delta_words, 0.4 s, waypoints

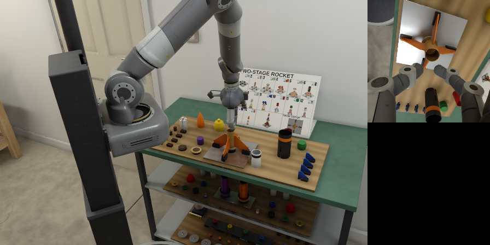R 151 734 1238, 3 100 6, 30 -6 95, 19, tips 0 -22 176, 30 124 158, 0 20 178, -30 124 157. Base. Camera 912, -4 50 87, 100 9 0

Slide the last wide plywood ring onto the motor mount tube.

R left 60 down 20 away 10 tipnear 1 ccw 49 open 44t500478500i500501500m500522500r500501500 B500500500
